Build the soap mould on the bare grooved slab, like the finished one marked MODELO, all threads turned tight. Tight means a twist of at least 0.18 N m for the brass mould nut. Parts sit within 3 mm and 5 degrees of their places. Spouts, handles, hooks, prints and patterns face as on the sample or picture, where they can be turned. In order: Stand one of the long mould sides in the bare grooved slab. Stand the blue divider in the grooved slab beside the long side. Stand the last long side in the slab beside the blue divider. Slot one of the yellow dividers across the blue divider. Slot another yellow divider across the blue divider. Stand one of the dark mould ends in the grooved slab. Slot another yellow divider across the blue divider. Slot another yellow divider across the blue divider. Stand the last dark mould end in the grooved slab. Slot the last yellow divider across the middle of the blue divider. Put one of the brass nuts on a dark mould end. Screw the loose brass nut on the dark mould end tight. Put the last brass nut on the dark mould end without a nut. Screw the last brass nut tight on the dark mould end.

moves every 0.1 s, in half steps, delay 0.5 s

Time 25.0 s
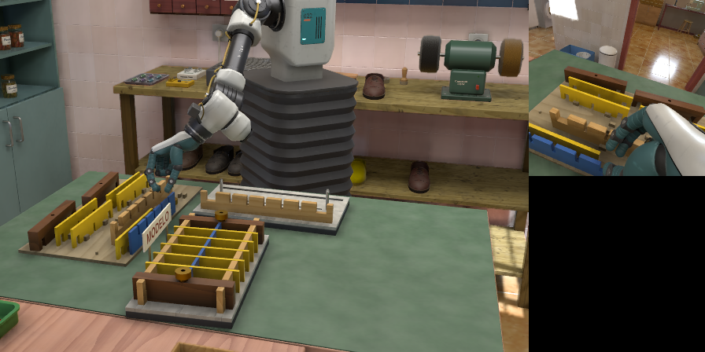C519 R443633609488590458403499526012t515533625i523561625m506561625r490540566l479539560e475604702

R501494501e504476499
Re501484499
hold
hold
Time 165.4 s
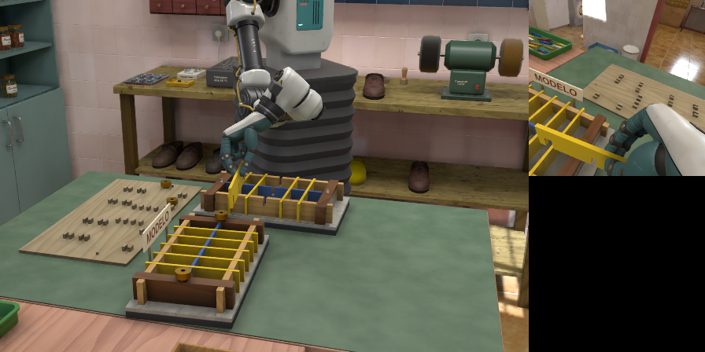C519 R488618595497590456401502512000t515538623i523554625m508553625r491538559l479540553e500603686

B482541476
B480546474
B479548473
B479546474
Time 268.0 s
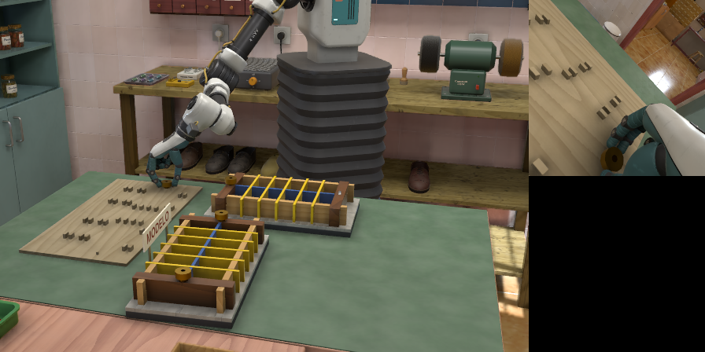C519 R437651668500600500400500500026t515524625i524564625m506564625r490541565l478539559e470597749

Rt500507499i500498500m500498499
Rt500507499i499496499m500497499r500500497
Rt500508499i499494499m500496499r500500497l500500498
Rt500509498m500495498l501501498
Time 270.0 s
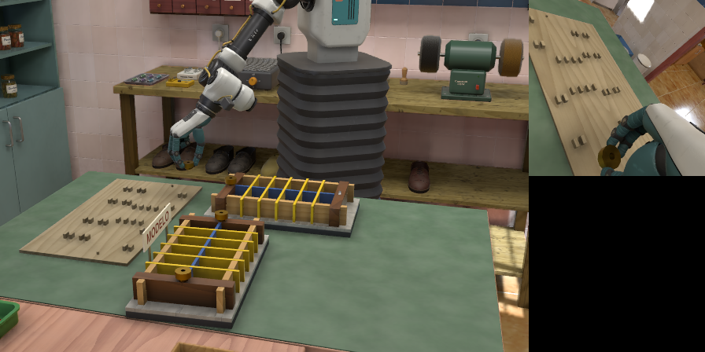C519 R454635660500600500407500463019t515527624i524564625m506560625r490542556l478542551e469597750

R569488471499458501500
R568488472500460500500
R568488472499460499500
R567488474499460499500
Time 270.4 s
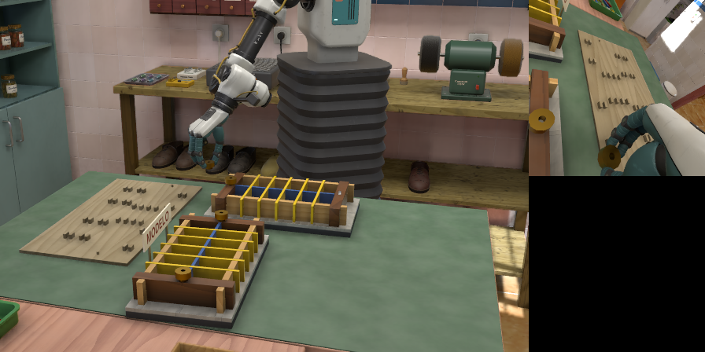C519 R468633654500600500421500438019t516527624i524564625m506560625r490543556l478542551e477602748

R568488472500460500500
R565488472500460500500
R568490472500460500500t500513497
R567488474500460500500
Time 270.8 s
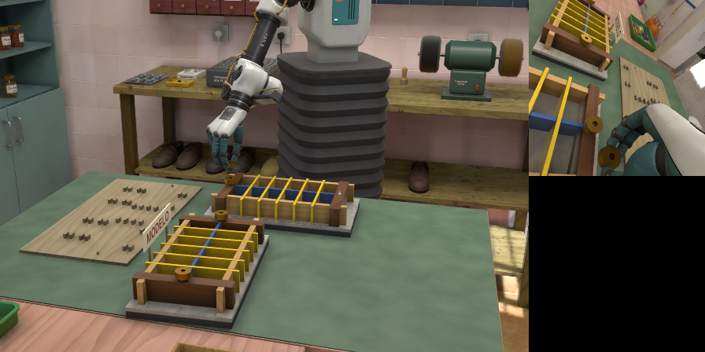C519 R482631647499600500443500418019t516527624i524564625m506560625r490543556l478542551e486605745

R568488472500460500500
R567488474500460500500
R567488474499460499500
R568488472499460499500
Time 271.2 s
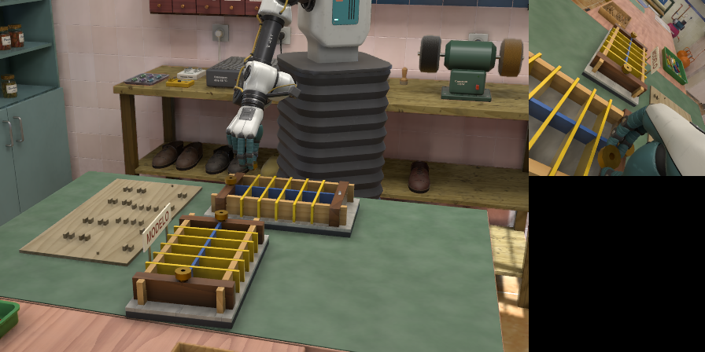C519 R496629641499600500469500405019t516527624i524564625m506560625r490543556l478542551e494607740

R567486474500460500500
R568488475500460500500
R567490474500460500500
R567492474500460500500t500509498i499493498m500497499
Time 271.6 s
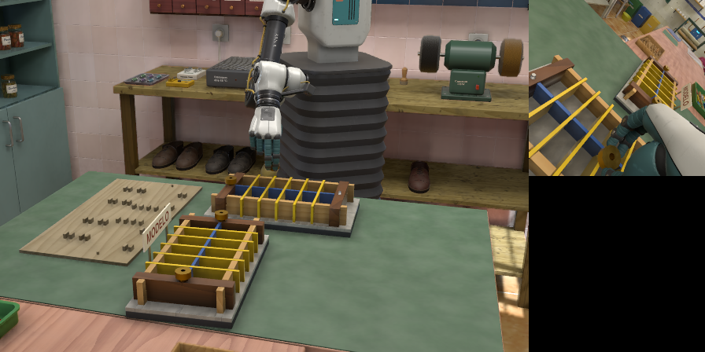C519 R510627635499600500498500400019t515527624i524564625m506560625r490543556l478542551e503607734

R567496474499460499500t500511497
R567502474499460499500t501512497i499492498m500496498
R567510474500460500500t501514496m500495497
R565516475500462500500i499491497
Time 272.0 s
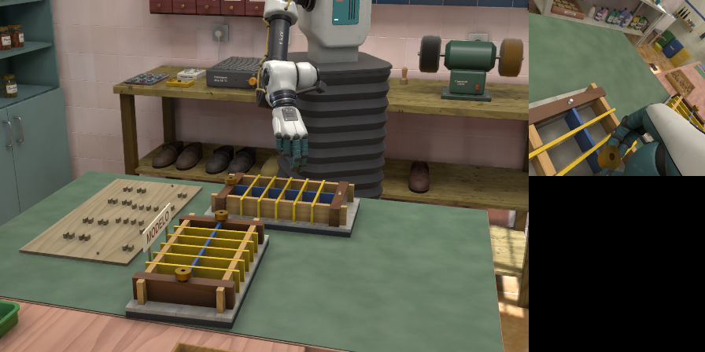C519 R523626628499600500527500404019t515527624i524564625m506560625r490543556l478542551e511604727

R555518479499468499500m500495498
R540516486499476499500
R523510494499486501500
R508504500t502511497i498493498m500496499
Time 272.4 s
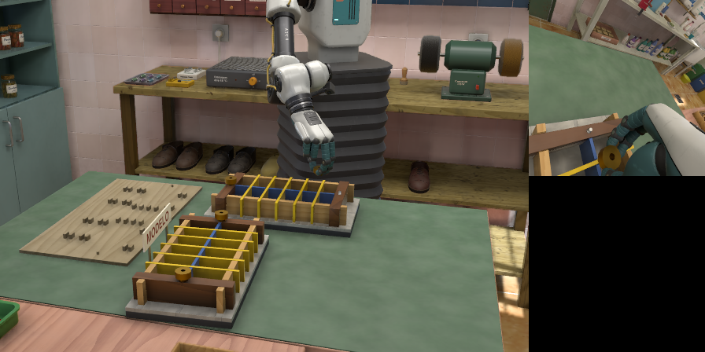C519 R537626622499600500554500416019t515527624i524563625m506560625r490543556l478542551e519598719

R503498503t502510498
Rt502509498i498494498m500497499
hold
R500498503499500499500t501510498
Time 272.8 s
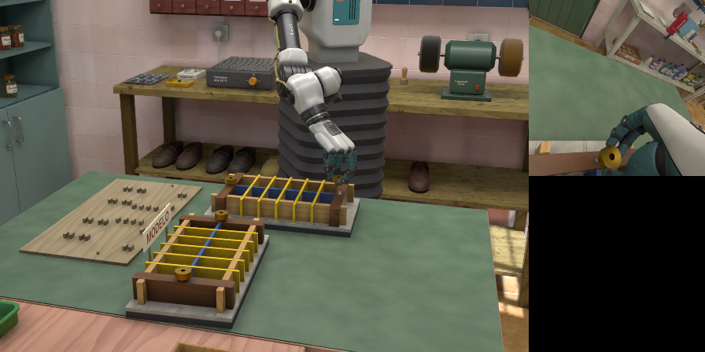C519 R547631617500600500570500429019t514527624i524563625m506560625r490543556l478542551e525591712

R500504503497500497500
R500508503497500497500
R500508503497500497500
R500506503
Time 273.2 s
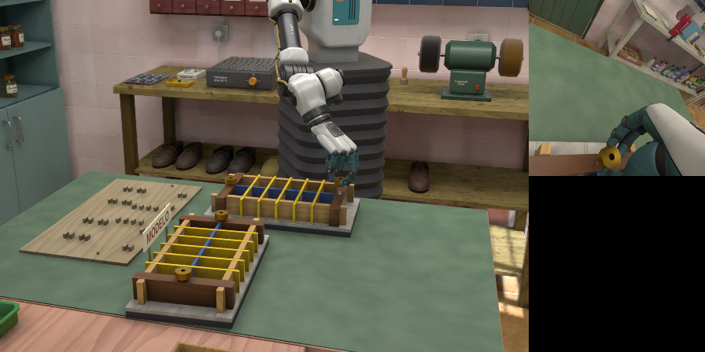C519 R548631617499600499571500430020t515527624i523563625m506560625r490543556l478542551e526591711

R500506503
R501508501
R501504501500510500500
R501500504500524500500
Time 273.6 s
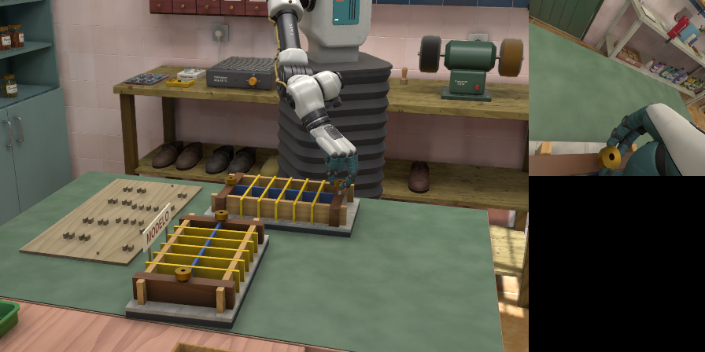C519 R548633617501600498571498430020t515527624i523563625m506560625r490543556l478542551e526592712

R500498506499532501500
R501498504499536501500
R501496504500536500500t501511497i499492498m500495498
R501496504500536500500t502512497i499491498m499494498
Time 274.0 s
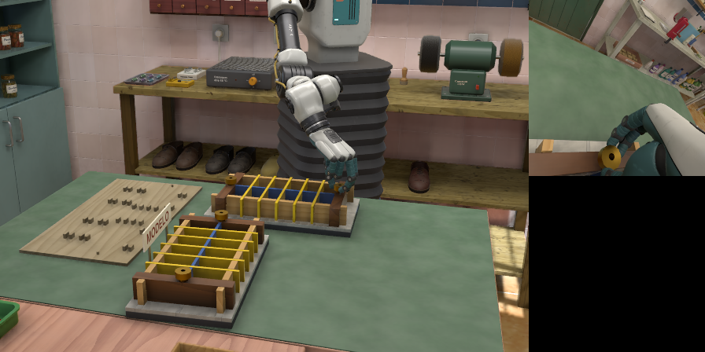C519 R547635617501600497571497429020t515527624i523564625m507560625r490543556l478542551e525592713

R501496504500524500500t502513496
hold
R500496503500502500500t503512497i499491497
Rt502508499i499492498m500496498
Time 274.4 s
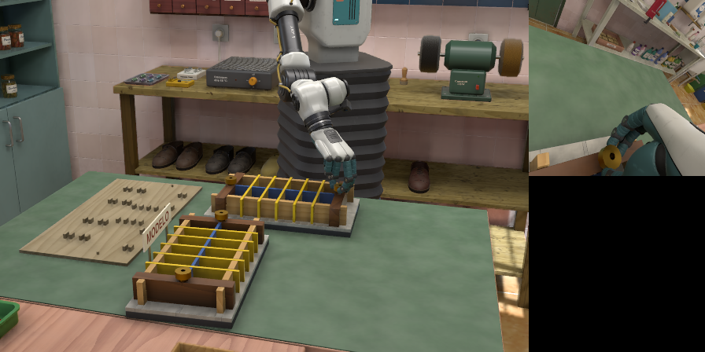C519 R547635617500600497552497415020t514527624i523564625m507561625r490543556l478542551e528595716

Rt502507499i499493498
R503496503t501504499i499497499m500498499
Rt500500499i500501500m500501500
Rt500498499i500503500m500503500
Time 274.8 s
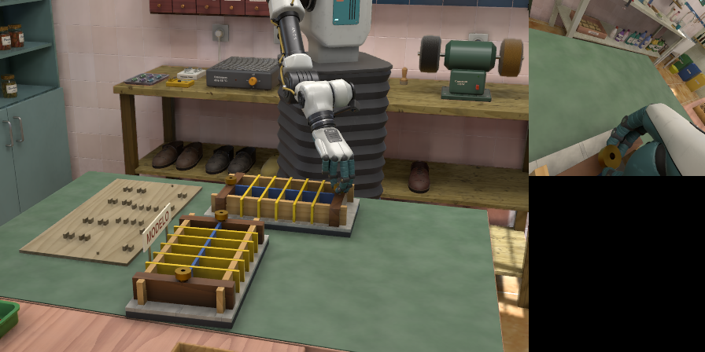C519 R547635617500600497540497408019t514528624i524564626m506560626r490543556l478542551e530597719

Rt500496500i500505500m500505500
Rt500494500i500507500m500511500r500498502l500499501
Ri500505500m500509500r500498506l500498505
Rt501499501i500502500m500505500r500500505l500499504
Rr500499504l501498504
R500496503500490500500r500500502l501499504
R501496504501476501500t500501500r500500502l501499504
R503498503501468501500r500500502
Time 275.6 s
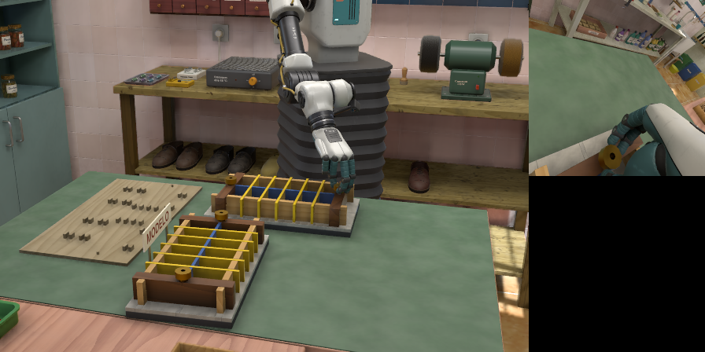C519 R547635617500600497540497408029t514524624i524569626m506566625r490542556l478542551e530597719

R503498503503464500500r500500502
R503498503503464500500r500500502l500500501
R503498503503466500500r500500502
R501498504500476500500
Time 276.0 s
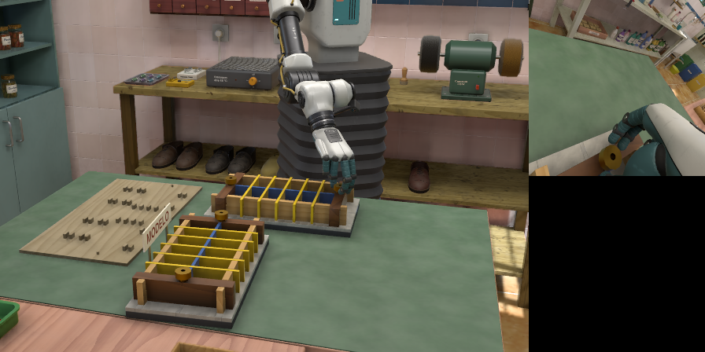C519 R547635617500600497542497409034t515522625i524571626m506571625r490540562l479539556e530597718

R501496504500490500500
hold
hold
hold
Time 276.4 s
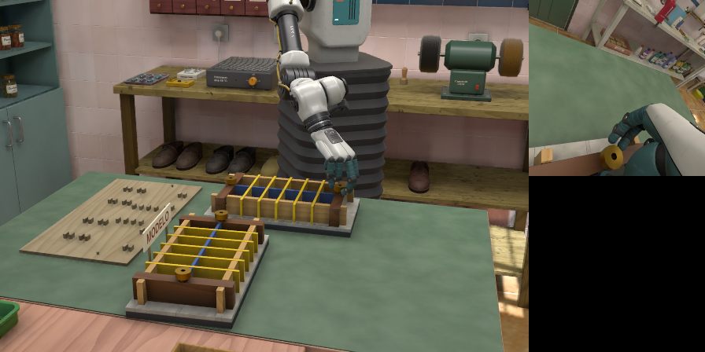C519 R548636618500600499563499422033t515523625i524571626m506571625r490541564l479539559e527593714

hold
R507496521
R507496535
R486496508
